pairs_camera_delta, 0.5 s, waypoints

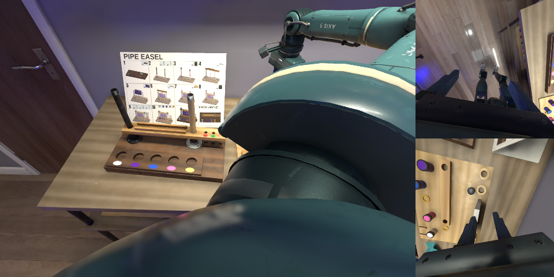R 252 -184 669, 0 67 74, -38 -69 62, 36. L -388 189 161, 0 67 75, 56 -62 55, 110. Base. Head -56 48. Camera 582, 0 -67 -74

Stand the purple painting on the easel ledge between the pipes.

R: position x=+96 y=+25 z=-4 rotation rx=+0.2 ry=+15.9 rz=+17.4 | L: position x=+0 y=+0 z=+0 | base forward=+0 left=+0 turn_left=+0.0
